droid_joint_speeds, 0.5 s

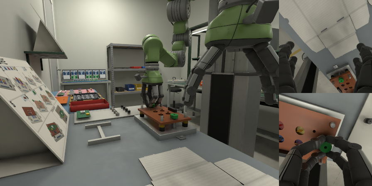R joints -35 -31 59 76 132 132 -120, 352 -7 71, 0 0 -100, 29 -96 0, 0, tips 19 -6 146, 18 7 145, -18 6 146, -18 -5 146. L joints 32 -24 76 63 115 154 -131, 404 398 173, 0 0 -100, 83 -56 0, 126, tips 18 74 147, 18 -74 147, -18 -74 147, -18 74 147. Torso joints 771. Base. Camera 661 585 228, -38 -91 -16, -92 39 -1

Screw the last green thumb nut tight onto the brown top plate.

[0.00, 0.18, -0.34, 0.26, -0.12, 0.18, 2.04, 1.00, -0.001, 0.006, -0.003, 0.000, -0.011, -0.007, 0.000, -0.010, -0.007, 0.000, 0.010, -0.007, 0.00, 0.00, 0.00, 0.00, 0.00, 0.00, 0.00, 0.00, 0.000, 0.000, 0.000, 0.000, 0.000, 0.000, 0.000, 0.000, 0.000, 0.000, 0.000, 0.000, 0.000, 0.000, 0.000, 0.000]
